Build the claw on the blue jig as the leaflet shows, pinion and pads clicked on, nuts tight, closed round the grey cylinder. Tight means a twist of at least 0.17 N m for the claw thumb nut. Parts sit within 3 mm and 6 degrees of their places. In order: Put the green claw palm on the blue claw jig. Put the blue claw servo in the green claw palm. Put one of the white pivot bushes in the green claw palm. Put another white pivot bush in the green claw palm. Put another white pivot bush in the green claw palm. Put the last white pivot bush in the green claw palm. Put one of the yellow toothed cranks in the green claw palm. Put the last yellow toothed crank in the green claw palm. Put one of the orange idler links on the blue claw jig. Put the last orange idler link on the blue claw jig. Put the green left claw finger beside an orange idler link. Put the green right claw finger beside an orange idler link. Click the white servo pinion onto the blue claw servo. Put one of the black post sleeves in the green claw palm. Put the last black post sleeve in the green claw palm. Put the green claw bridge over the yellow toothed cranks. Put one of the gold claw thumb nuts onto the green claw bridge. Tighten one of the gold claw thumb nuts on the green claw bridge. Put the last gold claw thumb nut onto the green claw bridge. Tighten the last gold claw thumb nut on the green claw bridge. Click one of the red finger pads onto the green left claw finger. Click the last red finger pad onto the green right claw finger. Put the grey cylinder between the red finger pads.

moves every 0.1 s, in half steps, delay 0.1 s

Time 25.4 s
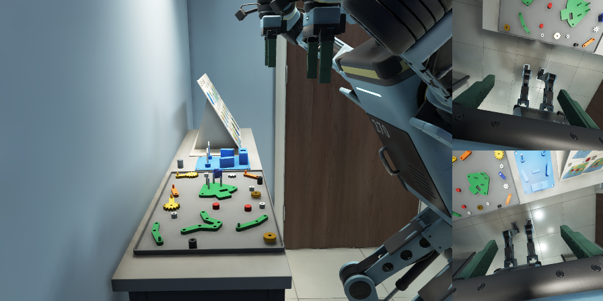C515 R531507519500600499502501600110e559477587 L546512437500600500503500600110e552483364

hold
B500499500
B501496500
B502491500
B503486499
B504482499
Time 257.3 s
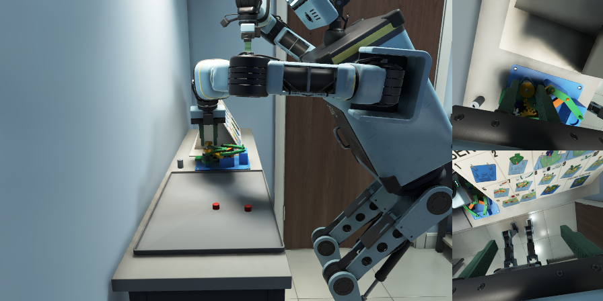C515 R519507591500600499503501600110e549477658 L484574549497599517597499526031e514511468

L499498499500414500487
L500498500500482500500
L501500501501558499500
L503500503501596499500e497520500
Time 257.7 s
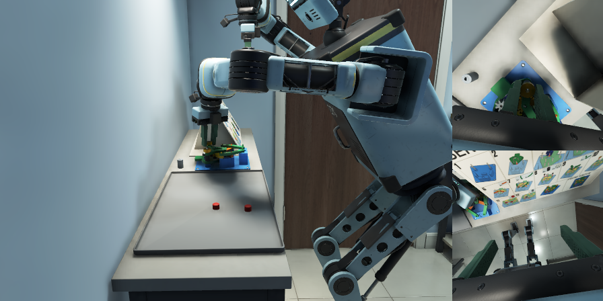C515 R518507591500600499503501600110e549477658 L484574549494599516592499540023e514510468

L501500501500602500500
L503500500500602500500
L501502499500602500500e495514520
L501502499500582500500
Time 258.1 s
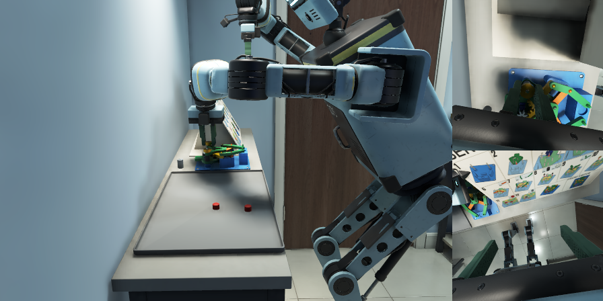C515 R519507591500600499504501600110e549477658 L484574549507598516594499465023e513513470

L499502499500554500500
L499502499499538501500
L499502499499536501500
L499502499500536500500
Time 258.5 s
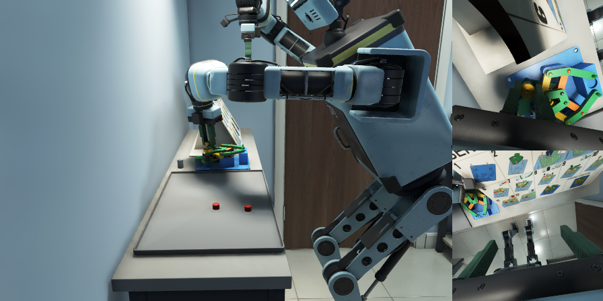C515 R519507591499600499503501600110e549477658 L484574549512598513576499435022e513515473

L497502500500534500500
L497502500500554500500e499500518
L497502500501582501510
L497502500501538501508
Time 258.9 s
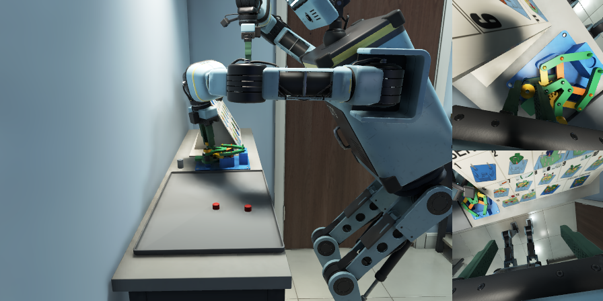C515 R519507591499600499503501600110e549477658 L484574549517598507541499409026e512516478

L497502500500456500500e502494483
L500500500499408501500
L501502501500396500500
L501502501500394500500e504488469
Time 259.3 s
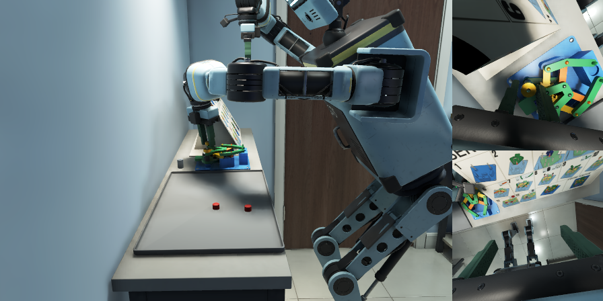C515 R519507591500600499503501600110e549477658 L484574549511598514581499442030e513515473

L501502501500398500500
L503502503500398500500
L503502503501398499500e504482487
L500502503501400499500
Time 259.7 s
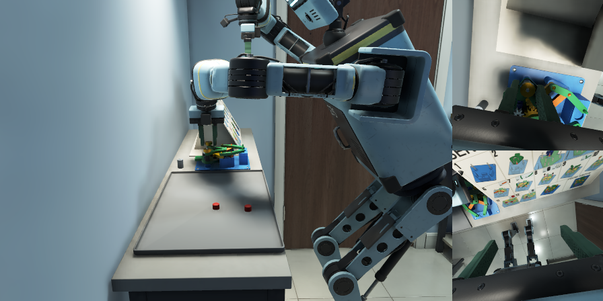C515 R519507591500600499504501600110e549477658 L484574549499599517599499515030e514511469

L497500500500400500500e503474503
L499500499500436500488
L500498500501516501500
L501502501500578500500
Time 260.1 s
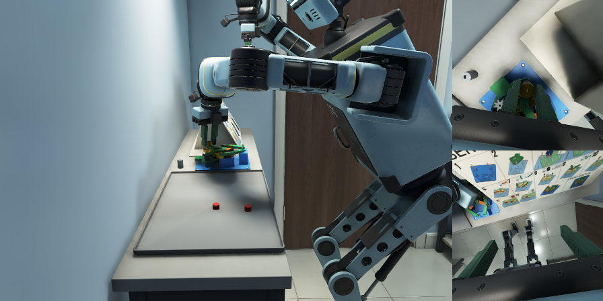C515 R519507591500600499503501600110e549476658 L484574549492599515587500549023e514508468

L503502503501600499500
L503502503501602499500e497516506
L501502501500604500500
L500502497499598501504
